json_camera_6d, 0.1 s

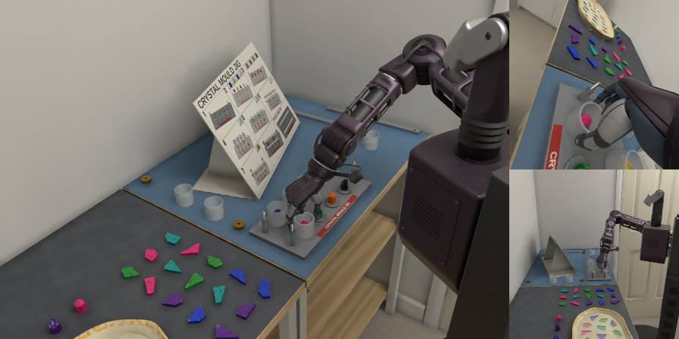R 111 117 1074, 6 82 56, -90 29 -33, 35, tips 13 6 104, 12 71 105, 5 37 60, -8 33 53, -19 34 46. Base. Camera 759, -6 -82 -57
{"arm": {"position": [0.111, 0.117, 1.074], "rotation": [0.435, 0.489, -0.756, -0.899, 0.288, -0.330], "gripper": 0.035, "thumb": [0.013, 0.006, 0.104], "index": [0.012, 0.071, 0.105], "middle": [0.005, 0.037, 0.060], "ring": [-0.008, 0.033, 0.053], "little": [-0.019, 0.034, 0.046]}, "base": [0.000, 0.000, 0.000]}

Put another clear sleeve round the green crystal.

{"arm": {"position": [0.110, 0.097, 1.061], "rotation": [0.435, 0.489, -0.756, -0.899, 0.288, -0.330], "gripper": 0.038, "thumb": [0.013, 0.004, 0.104], "index": [0.012, 0.074, 0.105], "middle": [0.005, 0.037, 0.062], "ring": [-0.008, 0.034, 0.055], "little": [-0.019, 0.034, 0.047]}, "base": [0.000, 0.000, 0.000]}
